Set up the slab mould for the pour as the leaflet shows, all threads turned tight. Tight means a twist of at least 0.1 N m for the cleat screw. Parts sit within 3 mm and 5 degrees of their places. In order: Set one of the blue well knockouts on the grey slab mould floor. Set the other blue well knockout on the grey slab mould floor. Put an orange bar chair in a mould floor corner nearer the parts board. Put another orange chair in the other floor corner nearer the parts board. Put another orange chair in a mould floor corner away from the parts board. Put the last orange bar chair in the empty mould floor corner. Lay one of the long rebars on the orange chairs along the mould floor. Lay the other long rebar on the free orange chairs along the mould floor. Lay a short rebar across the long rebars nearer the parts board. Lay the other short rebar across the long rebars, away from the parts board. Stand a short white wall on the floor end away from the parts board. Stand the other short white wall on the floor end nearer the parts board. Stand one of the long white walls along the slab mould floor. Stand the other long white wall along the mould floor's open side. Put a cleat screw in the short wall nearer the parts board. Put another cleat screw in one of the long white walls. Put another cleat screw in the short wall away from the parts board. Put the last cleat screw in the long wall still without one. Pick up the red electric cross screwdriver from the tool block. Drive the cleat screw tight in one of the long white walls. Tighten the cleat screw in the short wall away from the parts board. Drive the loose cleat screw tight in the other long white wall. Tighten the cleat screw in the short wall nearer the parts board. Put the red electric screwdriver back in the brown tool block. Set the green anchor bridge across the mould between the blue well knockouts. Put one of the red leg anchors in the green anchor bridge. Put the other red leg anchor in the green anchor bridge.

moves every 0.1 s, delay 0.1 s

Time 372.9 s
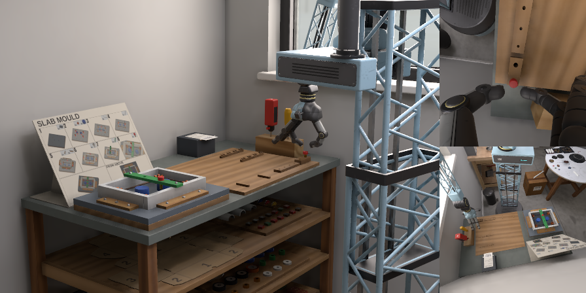C513 R583656900500600500416500554028t500473658i530622659m500524660r470622659e609477869

R500513499
hold
hold
Rt500502500i500503497m500498500r500503497
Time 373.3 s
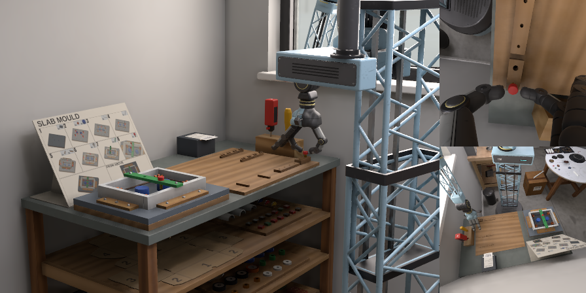C513 R583661900500600500416500554028t500473658i530622659m500524660r470622659e607482871

Rt500505500m500495500
Rt500505500
Rt500504500m500495500r500503497
Rt500503500m500495500
Rt500503500m500495500
